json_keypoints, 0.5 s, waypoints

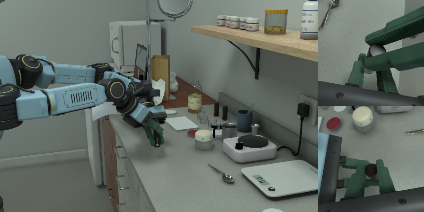R 518 304 113, 37 61 -70, 85 -52 -1, 21. L 518 304 70, 62 -51 -60, -63 -77 0, 20. Camera 1072 -651 517, -47 83 -29, 87 49 -2
{"right": {"points": [473.7, 230.5, 197.0, 501.1, 314.5, 113.3, 535.6, 293.3, 113.1]}, "left": {"points": [444.1, 365.0, 141.9, 505.4, 288.8, 69.6, 530.8, 319.7, 69.6]}}

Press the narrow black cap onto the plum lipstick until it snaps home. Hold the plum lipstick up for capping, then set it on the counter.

{"right": {"points": [473.4, 231.4, 199.6, 509.9, 308.8, 114.8, 527.7, 297.5, 114.8]}, "left": {"points": [444.0, 365.8, 148.8, 512.7, 296.5, 78.2, 525.4, 311.9, 78.3]}}
